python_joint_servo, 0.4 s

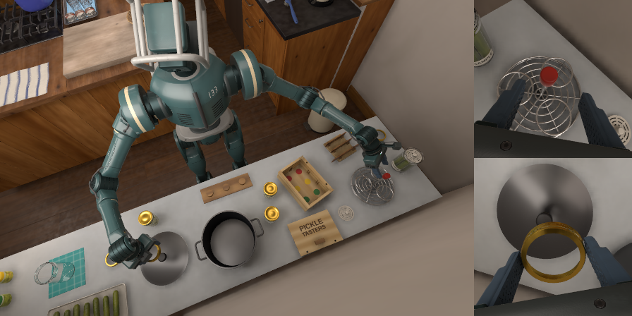R joints 44 48 -32 85 -122 106 162, 495 -379 200, -1 0 -100, -59 81 0, 72. L joints 18 52 4 71 -146 59 20, 523 655 183, 56 37 -74, 57 -82 1, 64. Torso joints 485. Base. Camera 672 -7 1130, -42 9 -90, 35 94 -7
right.servo_j([0.772, 0.829, -0.555, 1.488, -2.129, 1.857, 2.825])
right.gripper.move(0.072)
left.servo_j([0.309, 0.907, 0.075, 1.245, -2.542, 1.022, 0.351])
left.gripper.move(0.064)
torso.move(0.485)
base.move(0.000, 0.000, 0.000)

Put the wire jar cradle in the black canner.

right.servo_j([0.772, 0.830, -0.554, 1.489, -2.129, 1.857, 2.825])
right.gripper.move(0.060)
left.servo_j([0.454, 0.856, -0.003, 1.006, -2.551, 0.903, 0.254])
